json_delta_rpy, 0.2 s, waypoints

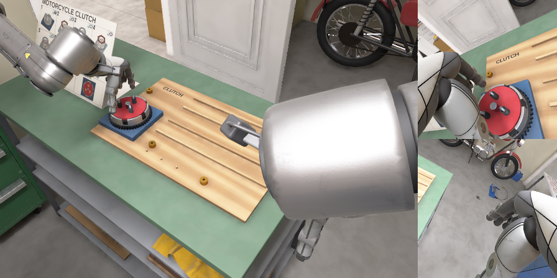R 535 -318 304, 0 0 -100, 100 0 0, 104, tips 9 -10 133, 25 112 135, 7 113 135, -11 113 131. L 558 299 122, 2 2 -100, -81 -58 -3, 63, tips 10 3 134, 16 -105 136, 7 -47 80, -11 -44 71. Camera 283 -391 659, 45 55 -71, 76 -65 -2

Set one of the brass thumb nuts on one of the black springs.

{"right": {"position": {"x": 0.1, "y": 0.1, "z": 0.0}}, "left": {"position": {"x": 0.9, "y": -22.8, "z": -10.2}, "rotation": {"roll": -0.6, "pitch": 0.1, "yaw": -14.9}, "grip": 0.49, "thumb": {"thumb_x": 2.0, "thumb_y": -10.4, "thumb_z": -0.6}, "index": {"index_x": 0.1, "index_y": 9.5, "index_z": -0.6}, "middle": {"middle_x": 0.0, "middle_y": 0.1, "middle_z": 0.0}, "ring": {"ring_x": 0.0, "ring_y": -0.1, "ring_z": -0.1}}}
